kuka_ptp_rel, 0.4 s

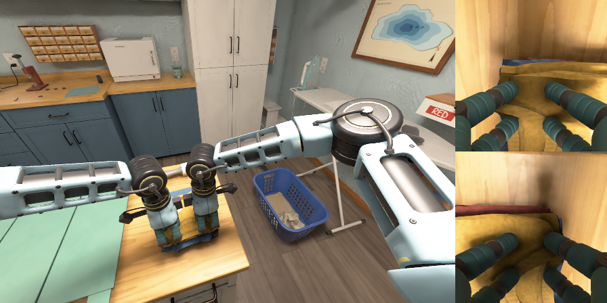R joints 107 25 -115 101 -76 67 68, 445 -54 905, -1 5 -100, -100 -4 0, 22, tips 19 -19 131, 19 19 131, -19 19 132, -19 -19 131. L joints 107 22 -115 100 -76 67 75, 442 43 904, 0 -4 -100, 100 5 0, 21, tips 18 19 131, 19 -19 131, -19 -19 132, -19 19 131. Torso joints 673. Base. Camera 137 -26 1387, 76 -24 -60, -30 -95 0

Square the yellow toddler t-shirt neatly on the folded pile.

R: PTP_REL {A1 1.55, A2 0.60, A3 1.26, A4 0.20, A5 1.56, A6 1.86, A7 -0.51}
R: GRIP(22.4)
L: PTP_REL {A1 1.52, A2 0.58, A3 1.33, A4 0.16, A5 1.56, A6 1.87, A7 -0.54}
L: GRIP(22.5)
L: SET_thumb({thumb_x 1.1, thumb_y 1.0, thumb_z 0.9})
L: SET_index({index_x 0.0, index_y 0.1, index_z 1.1})
